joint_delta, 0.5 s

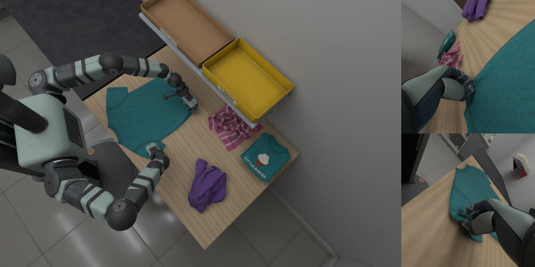R joints 125 44 34 115 19 -32 -117, 391 -146 833, -1 2 -100, -21 98 3, 0, tips 15 39 101, 24 46 105, 3 45 104, -10 42 102. L joints 109 -5 2 55 -31 -22 -32, 650 27 833, 5 -3 -100, -54 84 -5, 0, tips 16 -41 100, 18 -52 105, 4 -49 104, -10 -45 102. Torso joints 652. Base. Camera 464 -465 1963, 16 29 -95, 94 -34 6

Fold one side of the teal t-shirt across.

R552473524530526499557500t502522488i492484493m501492497r500498500 L518513499527479514487500t501483491i498519492m500507497r500500500 B500500500
